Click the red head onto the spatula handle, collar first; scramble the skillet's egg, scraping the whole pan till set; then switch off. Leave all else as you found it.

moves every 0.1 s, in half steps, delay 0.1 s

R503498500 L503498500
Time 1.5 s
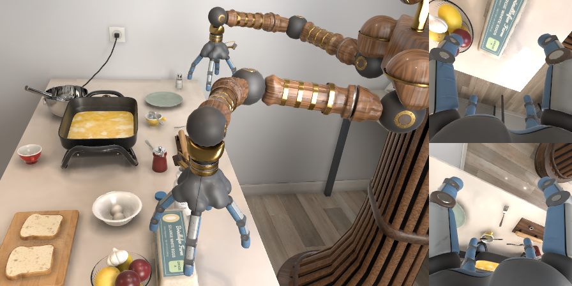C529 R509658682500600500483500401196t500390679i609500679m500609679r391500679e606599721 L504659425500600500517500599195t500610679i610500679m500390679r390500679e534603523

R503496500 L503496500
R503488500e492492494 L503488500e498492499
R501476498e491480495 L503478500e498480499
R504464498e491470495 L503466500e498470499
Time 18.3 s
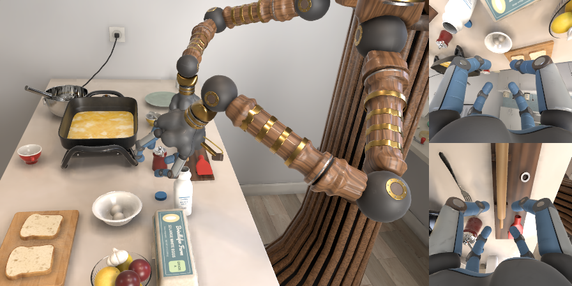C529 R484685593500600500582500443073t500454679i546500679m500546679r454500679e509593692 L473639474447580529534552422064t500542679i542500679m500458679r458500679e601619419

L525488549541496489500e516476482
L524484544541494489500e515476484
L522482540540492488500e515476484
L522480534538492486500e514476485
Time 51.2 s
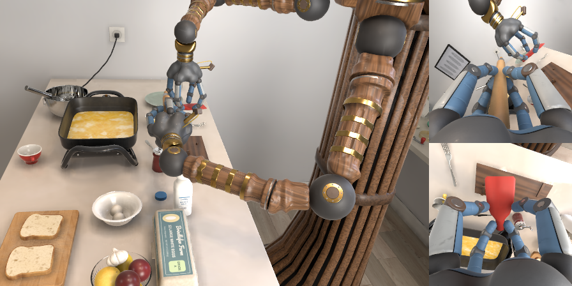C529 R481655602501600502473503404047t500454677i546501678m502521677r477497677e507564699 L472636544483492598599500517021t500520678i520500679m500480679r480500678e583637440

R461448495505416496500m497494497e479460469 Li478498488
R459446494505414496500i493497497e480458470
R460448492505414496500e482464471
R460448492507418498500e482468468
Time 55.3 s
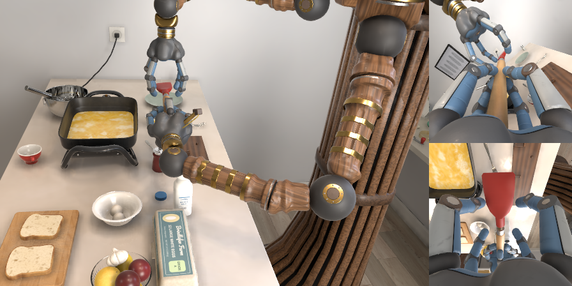C529 R466632579502599486581490443095t500443679i558500679m500557679r442500679e500556688 L472636543483492598599500517021t500520678i520500679m500480678r480500678e583637439

R499506514435500490500e585624586
R500506510437502490500e584624562
R500508507440502489500e582634538
R501508506442500491500e580644514
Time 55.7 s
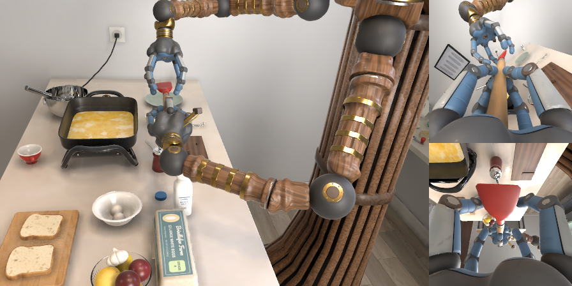C529 R466632581510581442579458456095t500442679i558500679m500557679r442500679e518582707 L472636544483492598599500517021t500520678i520500679m500480678r480500678e583637439

R501508506442500491500e578642494
R501510506442500491500
R501510506443500489500
R502510504443500489500e561622443
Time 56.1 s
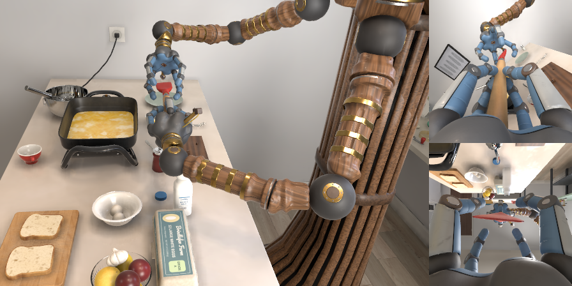C529 R465633581515547413576438479095t500442679i558500679m500557679r442500679e536613708 L472636544483492598599500517021t500520678i520500679m500480678r480500678e583637439

R501510498447500490500e549602437
R505508486462500494500e529570446
R509506475480500497500
R508502473
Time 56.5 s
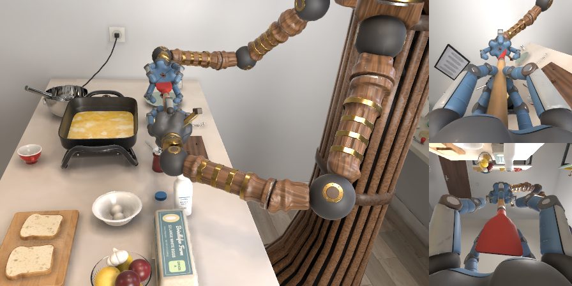C529 R465634580516510402571430505095t500442679i558500679m500557679r442500679e548635696 L472636544483492598599500517021t500520678i520500679m500480678r480500678e583637439

R505500476498500499500
hold
hold
hold
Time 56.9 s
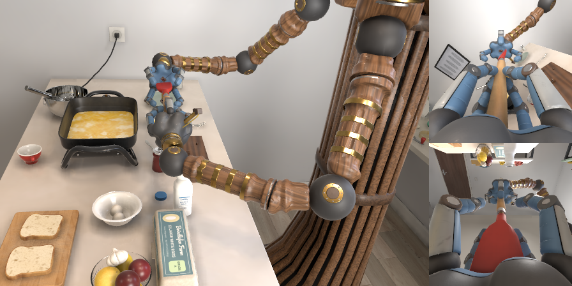C529 R466634576516506402570429507095t500442679i558500679m500557679r442500679e548638692 L472636543483492598599500517021t500520678i520500679m500480678r480500678e583637439

hold
R503498492t500505500i496500500m500495500r505500500
R505500484t500506500i495500500m500494500r506500500
R507500478t500506500i495500500m500494500r506500500
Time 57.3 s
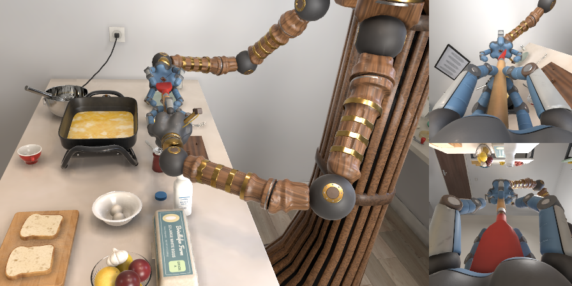C529 R466634575516506402570429507090t500445679i556500679m500555679r444500679e548638692 L472636543483492598599500517021t500520678i520500679m500480678r480500678e583637439

R509500475t500506500i495500500m500494500r506500500e492500491
R509500472t500506500i495500500m500494500r506500500e489498491
R510500470t500506500i495500500m500494500r506500500
R511500466t500506500i495500500m500494500r506500500
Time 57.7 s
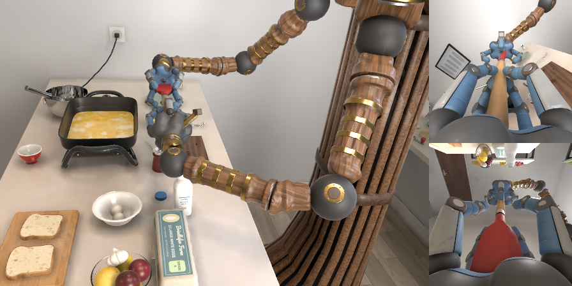C529 R467635571516507402570429507075t500453679i550500679m500548679r452500679e547638691 L472636542482492598598500518020t500520678i521500679m500480678r481500678e583637439

R514500463t500506500i495500500m500494500r506500500 Li477500486m500521488r521501488
R511500466t500506500i495500500m500494500r506500500
R514500465t500506500i495500500m500494500r506500500
R513500470t500506500i495500500m500494500r506500500
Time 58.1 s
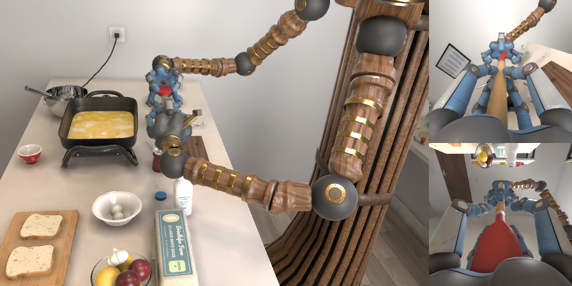C529 R467635568516507401571429507060t500461679i544500679m500540679r459500679e546639690 L472636540482492598598500518020t500520677i521500679m500480678r481500677e584637439

Rt500506500i495500500m500494500r506500500
Rt500506500i495500500m500494500r506500500
Rt500506500i495500500m500494500r506500500
Rt500506500i495500500m500494500r506500500
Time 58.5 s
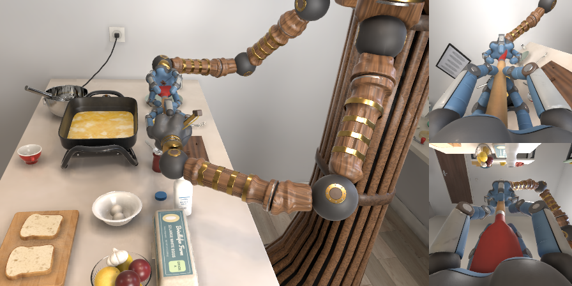C529 R467635568516507401571429506045t500469679i538500679m500533679r466500679e546639689 L472636540482492598598500518020t500520677i521500678m501480678r481500677e584637439

Rt500506500i495500500m500494500r506500500
Rt500506500i495500500m500493500r506500500
Rt500506500i495500500m500493500r507500500 Lt500484492i473500485m499524486r524500487
R512500481t500506500i494500500m500493499r507500499 Lt500483490i471500482m499527483r526500484
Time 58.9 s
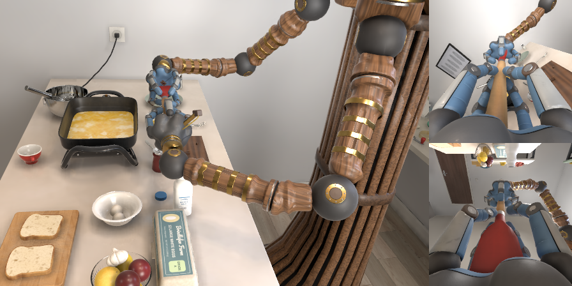C529 R467635568516507401571429506030t500477679i532500679m500526680r473500680e546639689 L472636540482492598598500518020t500520677i521500678m501480678r481500677e584637439

R510498490t500501499i494500500m500493499r507500499e494498498 Lt500482490
R508498499i494500500m500494500r506500500 Li470500482r527500484
R506498505i494500500m500495500r505500500
R504498508i494500500m500494500r506500500
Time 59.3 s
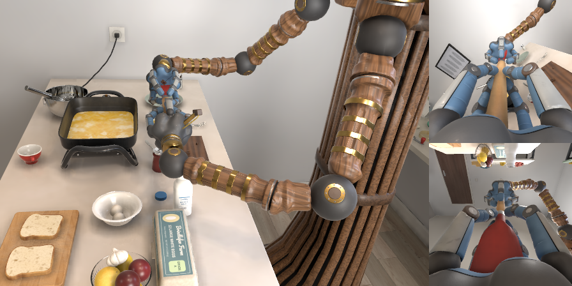C529 R467635570516507402570429507021t500477679i525500679m500518680r481500679e546638690 L472636542483492598598500517020t500520678i520500679m500480678r481500677e583637439

R502498507i494500499m500498499r502500499
R503498502i494500499
Rt500508496i489500494m500487493r512500493
Rt500515492i479500487m500476486r523500486
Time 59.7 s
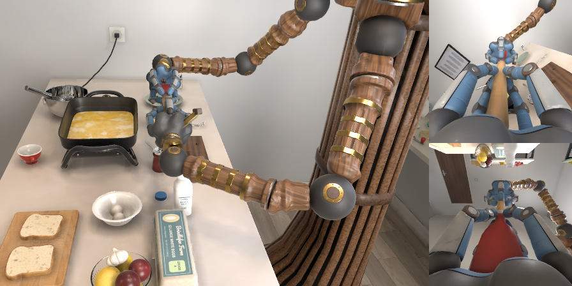C529 R467635571516506402570429507020t500477679i521500680m500517680r482500679e547639690 L472636543483492598599500517020t500520678i520500679m500480678r481500678e583637439

Rt500520488i471500481m500469480r531500480
Rt500518490i474500484m500473483r527500483
R504498501t500515492i479500487m500478486r523499486
R503498502t500513493i481500489m500481488r520499489
R502498504t500510495i486500492m500485492r515499492 Lt500484491i474500484m500524486r524500486
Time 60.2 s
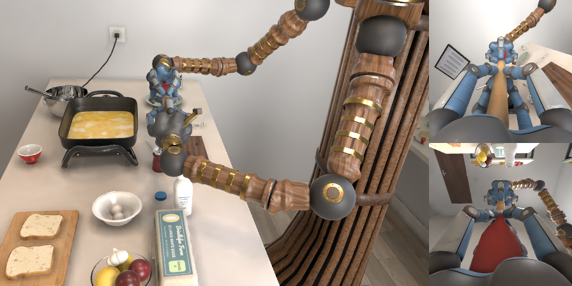C529 R467635571516506402570429507016t500479678i520500679m500515679r484501679e547639690 L472636543483492598599500517020t500520678i520500679m500480678r481500678e583637439

R502498504t500507496i490500494m500489494r512499494 Lt500487493i478500488m500519490r519500489
Rt500507497i490500495m500490495r511499495 Lr520500489
Ri490500495
Rt500507497m500490495r510499495 Lm500520489
Ri491500495
Rt500505497i493500496m500493496r507499496
R502498501t500502499i498500499m500497499r503500499
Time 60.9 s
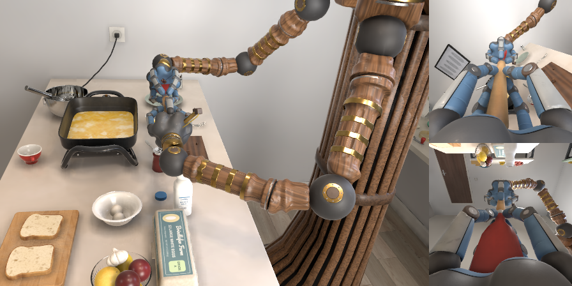C529 R467635572516506402570429507019t500477679i522500679m500516680r483500680e547639691 L472636544483492598599500517021t500521678i521500679m500480678r480500678e583637439

Rt500499500i501500500m500501500r499500500
Rt500499500i501500500m500501500r499500500
Rt500498500i501500500m500502500r498500500
Rt500498500i502500500m500502500r498500500
Rt500495499i505500499m500507499r493500499
Rt500490499i510500499m500514499r486500499
Rt500487500i513500500m500518500r483500500
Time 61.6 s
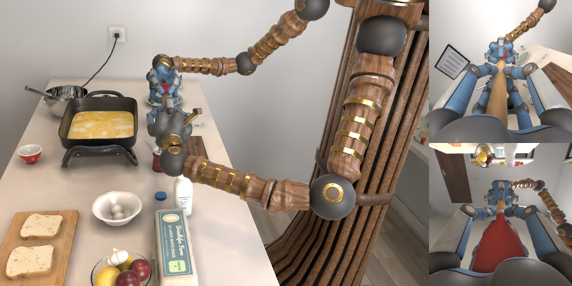C529 R467635572516506402570429507029t500472679i526500679m500521679r478500679e547639691 L472636543483492598599500517021t500521678i521500679m500480678r480500678e583637439

Rt500492500i509500500
Rt500498500m500507500
Rr498500500
R503498502
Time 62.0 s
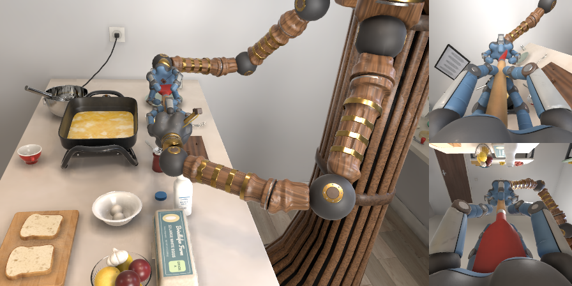C529 R467635572516506402570429507054t500463679i536500679m500536679r463500679e547639691 L472636544483492598599500517021t500521678i521500679m500480678r480500678e583637439

R500498513e495492506
R499496522
R501496516 Le501516518
Le505534536
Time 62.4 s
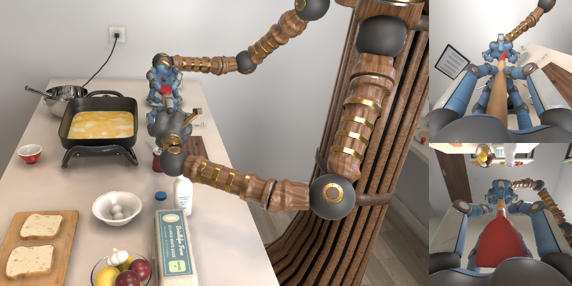C529 R466634575516506402570429507054t500463679i536500679m500536679r464500679e548638692 L472636543483492598599500517021t500521678i521500679m500480678r480500678e583637439

Le506538545
Le505538546
R502500501 Le503536548
Le502534550
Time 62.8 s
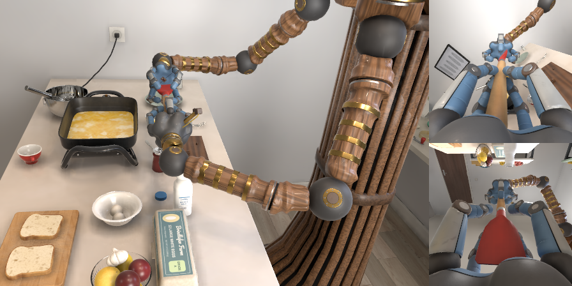C529 R466634575516506402570429507054t500463679i536500679m500536679r464500679e548638692 L472636543483492598599500517021t500521678i521500679m500480678r480500678e585645448

R503498500 Le502532550
Le499530550
Le497528550
Le495524549
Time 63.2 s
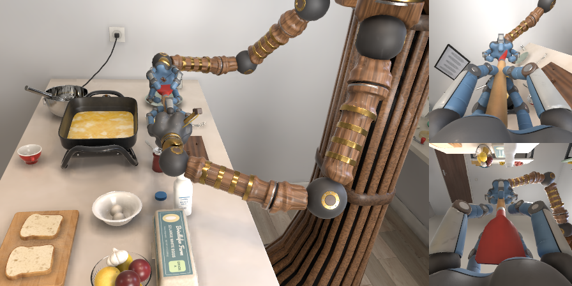C529 R466635575516506402570429507054t500463679i536500679m500536679r464500679e548638692 L472636544483492598599500517021t500521678i521500679m500480678r480500678e587652459

Le495522546
Le493518545
Le493516542
Le491514541
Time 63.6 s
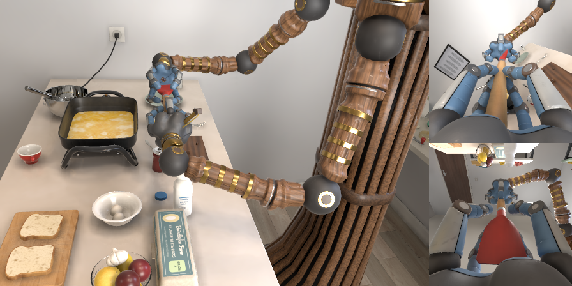C529 R466634575516506402570429507054t500463679i536500679m500536679r464500679e548638692 L472636544483492598599500517021t500521678i521500679m500480678r480500678e587658469

Le492512540
Le492510537
R503498502 Le490508533
R497496530 L505498491
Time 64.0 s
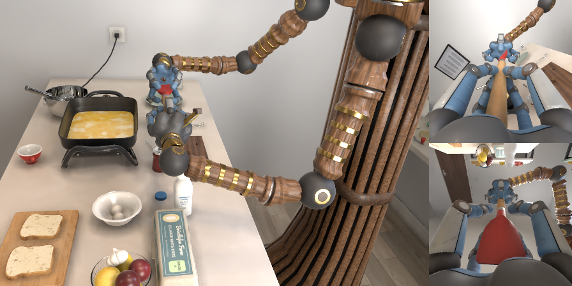C529 R466635575516506402570429507054t500463679i536500679m500536679r464500679e548638692 L472636544483492598599500517021t500521678i521500679m500480678r480500678e587661479

R492494567e507486520 L506498479
R486492600e508478532 L507494475498498499500
R484490619e506474535 L507488478497492498500
R481492627506502492500e503464542 L504476495493482492500
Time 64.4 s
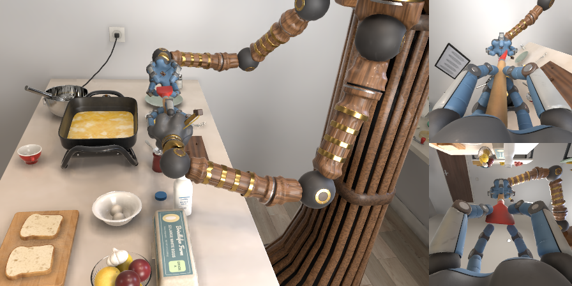C529 R463634592516506401570429507054t500463679i536500679m500537679r464500679e550635697 L472636539481493598598499519021t500521678i521500679m500480678r480500678e587661481

R481492629513504480500e498450552 L499460517489474489500i478501487m501520489r520499489
R483494628522506461500e495430562 L497446530484466485500t499485492i475501485m501522487r523499487
R483498623533512444500e489410570 L495440536482460481500t499483491i472501483m501525485r525499485
R484498619539516436500e489402567 L493440542480458480500t499482489i470500480m501528482r528499482
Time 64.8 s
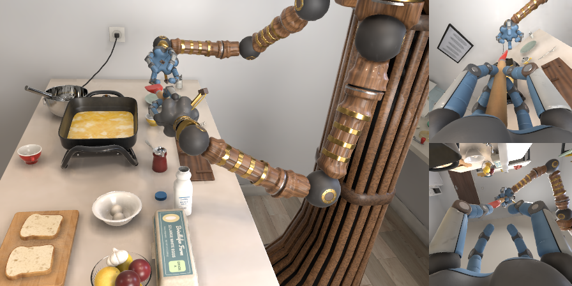C529 R459633621514515402553415494054t500463679i536500679m500537679r464500679e552625708 L471627544460507592591493540021t500520678i521501679m500480678r480500678e593665486

R485500612539518436500e485398559 L491442548481460483500
R485500605539522439500e487400550 L490446555481462483500
R484498599538524444500e488402541 L488450561481462483500
R488498591537526448500e487408533 L488452564481466483500e413468476
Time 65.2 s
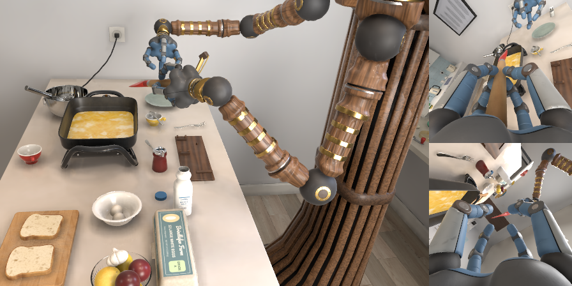C529 R455634647511537408505407463054t500463679i536500679m500537679r464500679e551604722 L467616555438528573574489567020t500520678i520500679m501480678r481500678e591664488

R490500585535528451500e488416526 L487458566482470484500e390456479
R491500581533530454500e488420519 L486462567484474485500e377444486
R489500580534534456500e488422516 L485468572484476485500e369434500
R491500581534538456500e489422511 L486470575484478485500e366424520
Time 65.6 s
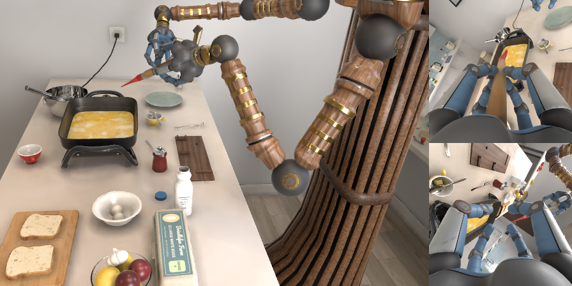C529 R452636666509556417461426446054t500463679i536500679m500537679r464500679e550584729 L463608569429546553556491583020t500520678i520500679m501480678r481499678e568655483

R491500584535542454500e487422507 L483472581484482485500e367414539
R491500587537548455500e485422503 L484474586482484484500e374408559
R490502585537554455500e486424499 L483478585482486484500e390410572
R491502584536558457500e482430494 L485480579485488486500e412418579
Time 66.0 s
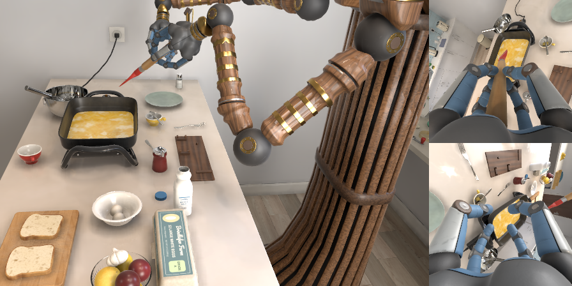C529 R449637687506573432422461451054t500463679i536500679m500537679r464500679e549567732 L459604587430561536543496590020t500520678i520501679m501480678r481499678e539636491

R491500574534556463500e480440490 L489484560489490489500e438434561
R492500567529552469500e477450487 L496488538493494492500e459448534
R495500549523540477500 L501492516e477470513
R500498530517524485500 L503496502500500500500
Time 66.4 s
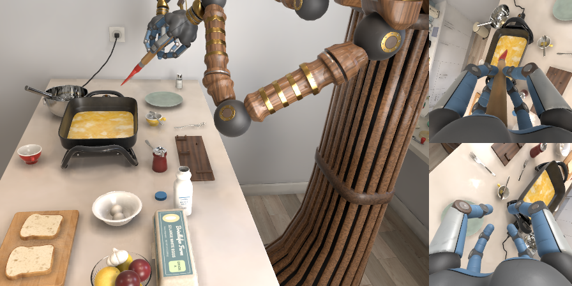C529 R446639704503586449401494484054t500463679i536500679m500537679r463500679e546552731 L456602599433570526536500593020t500520678i520501679m501480678r481499678e524621504

R500498513509512492500
L502498497
hold
hold
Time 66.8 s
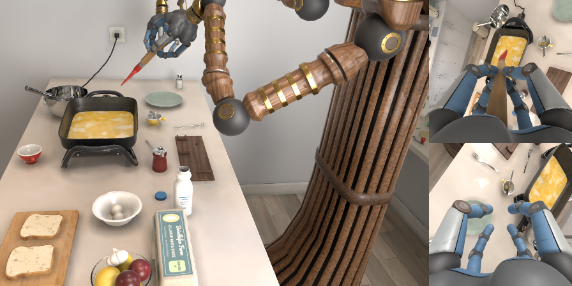C529 R446639707504588453400500492054t500463679i536500679m500537679r463500679e545549730 L456602599433570526536500593020t500520678i520501679m501480678r481499678e523620504

hold
hold
R505496496
R505494494 L505496494
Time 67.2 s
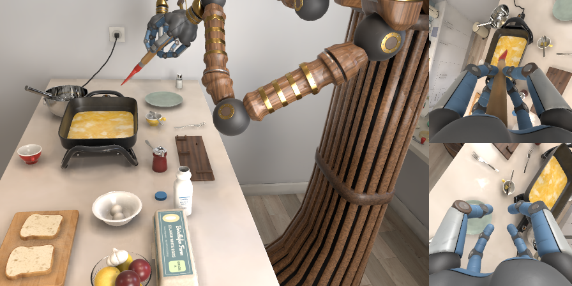C529 R446639707504588453400500492054t500463679i536500679m500537679r463500679e545549730 L456602599433570526536500593020t500520678i520501679m501480678r481499678e523620504

L505496494
Li470500481m500528482r527500483
hold
hold
Rt500499500i502500499m500501500r502500500
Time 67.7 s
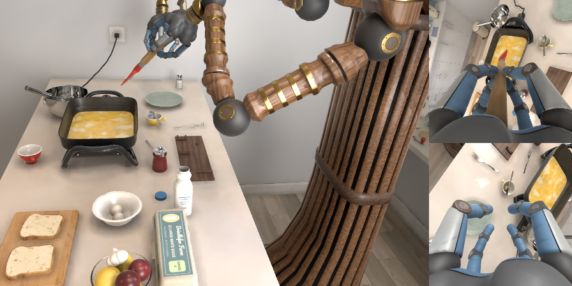C529 R446639707504588453400500492054t500463679i536500679m500537679r463500679e545549730 L456602599433570526536500593020t500520678i520500679m500480678r481500678e523620504

Ri506500502r506500498
hold
Ri506500502r506500498
Ri506500502r505500498
Ri506500501r505500497
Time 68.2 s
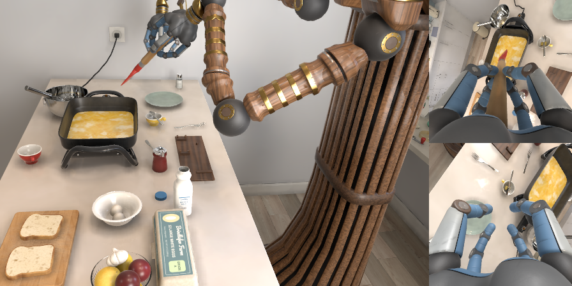C529 R446639707504588453400500492055t500463679i542500680m500537679r469500677e545549730 L456602599433570526536500593020t500520678i520500679m500480678r481500678e523620504

Ri506500501r505500497
Ri506500501r505500497
Ri506500501r505500497
Ri506500501r505500497
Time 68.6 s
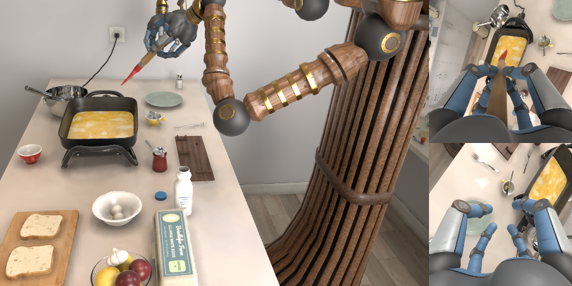C529 R446639707504588453400500492055t500463679i549500682m500537679r475500674e545549730 L456602599433570526536500593020t500520678i520500679m500480678r481500678e523620504

Ri506500501r505500497
Ri506500501r505500497
Ri506500501r505500497
Ri506500500r505500497
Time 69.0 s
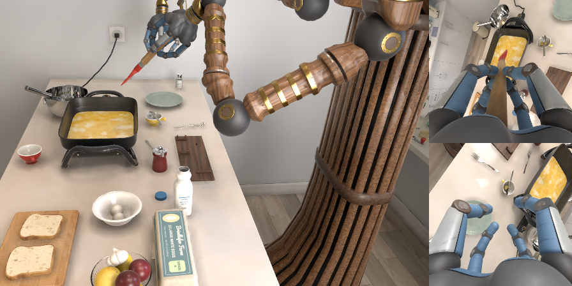C529 R446639707504588453400500492055t500463679i557500683m500537679r481500670e545549730 L456602599433570526536500593020t500520678i520500679m500480678r481500678e523620504

Ri506500500r505500497
R504498498i506500500r505500497
Ri506500500r505500497
Ri506500500r505500497
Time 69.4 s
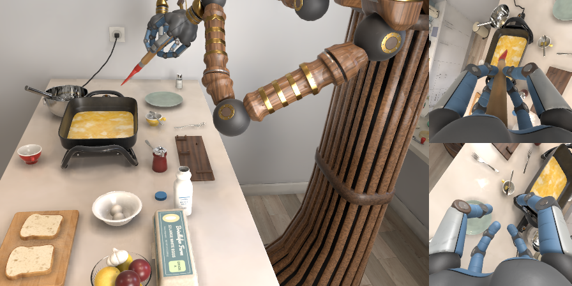C529 R446639707504588453400500492055t500463679i564500683m500537679r487500667e545549730 L456602599433570526536500593020t500520678i520500679m500480678r481500678e523620504

Ri506500500r505500496
Ri506500500r505500496
Ri506500500r504500496 B500499501
Ri506500500r504500496 B498494505
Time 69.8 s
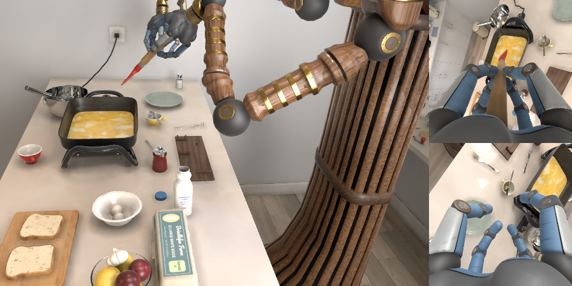C529 R446639707504588453400500492055t500463679i571500683m500537679r493500662e545549730 L456602599433570526536500593020t500520678i520500679m500480678r481500678e523620504

Ri506500500r504500496 B496488511
Ri506500500r504500496 B495482517
Ri506500499r504500496 B494476521
Ri506500499r504500496 B492470526
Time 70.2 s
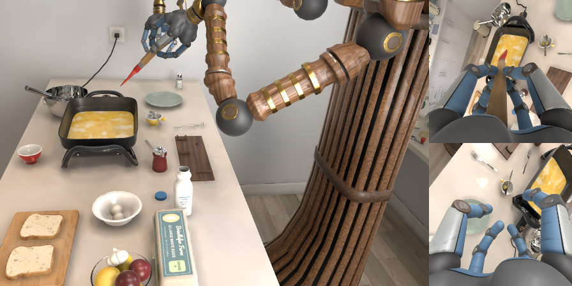C529 R443638706505588453401500489055t500463679i578500684m500537679r498500658e541549732 L456601598432570524534500594020t500520678i520500679m500480678r481500678e526620506

Ri506500499r504500496 B491466531
Ri506500499r504500496 B490462535
Ri506500499r504500496 B489458538
Ri506500499r504500496 B489454541
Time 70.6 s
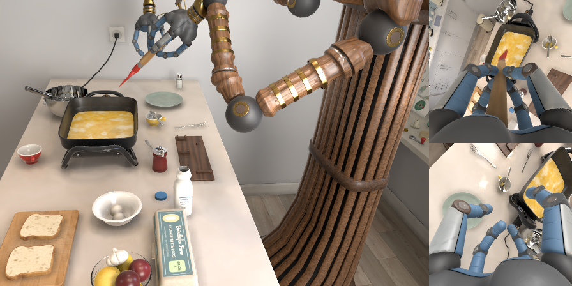C529 R432639704510588454402500479055t500463679i585500682m500537679r503500653e527549739 L455602598430570517525500597020t500520678i520500679m500480678r481500678e534620512

Ri506500499r504500496 B489452543
Ri506500499r504500496 B488450545
Ri506500499r503500496 B487449546
Ri506500499r503500496 B487449546
